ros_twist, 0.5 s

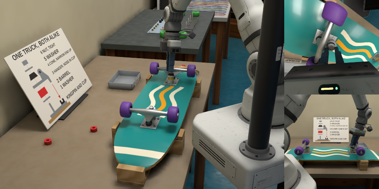R 563 61 957, -19 17 -97, -96 16 22, 18. Base. Camera -651 718 1489, 83 -36 -43, -41 -91 -3

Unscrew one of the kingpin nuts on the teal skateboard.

twist: {linear: {x: -0.001, y: 0.000, z: -0.001}, angular: {x: 0.05, y: -0.03, z: 0.22}}
gripper: {position: 0.009}
cmd_vel: {linear: {x: 0.000, y: 0.000}, angular: {z: 0.000}}
